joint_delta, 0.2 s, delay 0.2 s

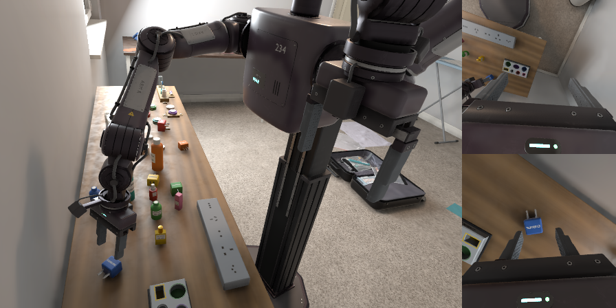R joints 86 -4 -124 58 -50 5 -45, 576 35 874, 19 8 -98, 40 -91 1, 58. L joints 17 141 0 118 -80 53 115, 328 396 1283, 0 0 -100, 0 100 0, 110. Torso joints 822. Base. Camera 635 584 1480, -49 -70 -52, -85 52 11

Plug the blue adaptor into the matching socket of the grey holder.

R482466486450515519464500 L500500501501500501501500 B500500500
